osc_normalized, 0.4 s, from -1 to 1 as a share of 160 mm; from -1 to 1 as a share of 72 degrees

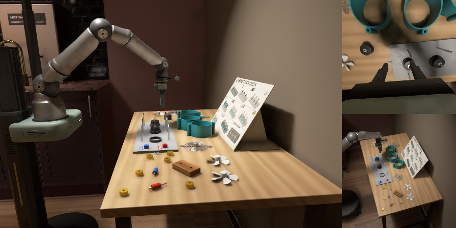R 602 138 124, 0 0 -100, 0 -100 0, 61. Camera 559 -1179 374, 7 97 -23, 100 -7 -2

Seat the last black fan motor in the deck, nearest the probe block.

[0.151, 0.547, 0.026, 0.000, 0.000, 0.000, -0.11]
